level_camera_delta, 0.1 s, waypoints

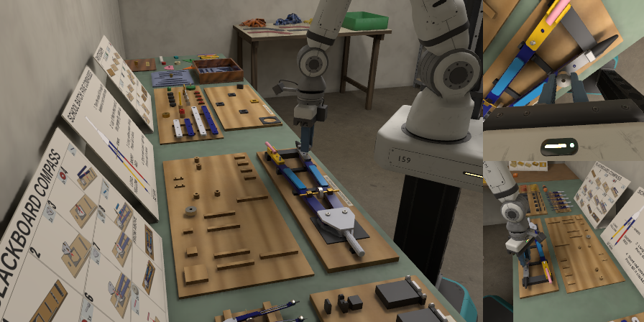R 167 444 995, 0 100 0, 41 0 91, 23. Base. Camera 511, -1 44 90, 100 1 0

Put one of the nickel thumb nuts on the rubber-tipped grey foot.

R502500500500498500477 B500500500
